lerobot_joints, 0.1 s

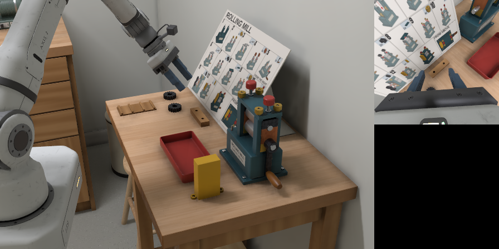R joints -64 41 93 -52 52 123, 447 486 975, 61 -17 -78, -36 -93 -8, 60. Torso joints 528. Base. Camera 396 -794 1551, 4 87 -49, 100 -6 -3
{"j1.pos": -64.4, "j2.pos": 40.6, "j3.pos": 93.3, "j4.pos": -52.0, "j5.pos": 52.0, "j6.pos": 122.8, "grip.pos": 55, "t1.pos": 528.4, "forward.pos": 0.0, "left.pos": 0.0, "turn_left.pos": 0.0}

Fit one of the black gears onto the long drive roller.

{"j1.pos": -68.3, "j2.pos": 47.1, "j3.pos": 88.7, "j4.pos": -56.1, "j5.pos": 54.5, "j6.pos": 124.0, "grip.pos": 55, "t1.pos": 528.4, "forward.pos": 0.2, "left.pos": 0.0, "turn_left.pos": 0.0}
